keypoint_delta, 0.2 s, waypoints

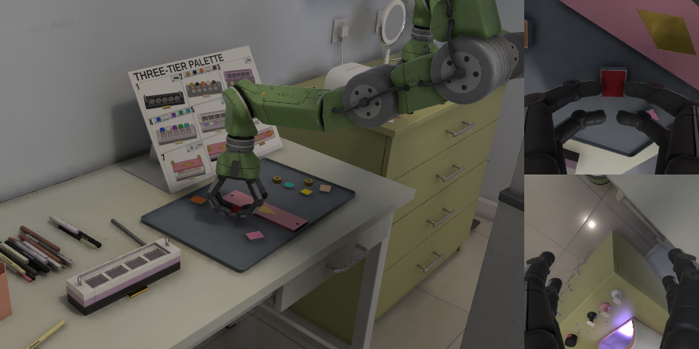R 425 492 1522, 0 100 0, -100 0 -2, 126, tips 18 -74 147, 18 74 147, -18 74 147, -18 -74 147. L -17 667 1155, -2 99 -12, 99 0 -15, 20, tips 18 19 130, 18 -17 131, -18 -14 129, -18 14 129. Base. Camera 695, 3 44 90, 100 -6 0

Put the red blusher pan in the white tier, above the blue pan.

R501500500499500500499500500 L492463489484499502514499499t500497499i500503499m500500500r500500500 B500500500
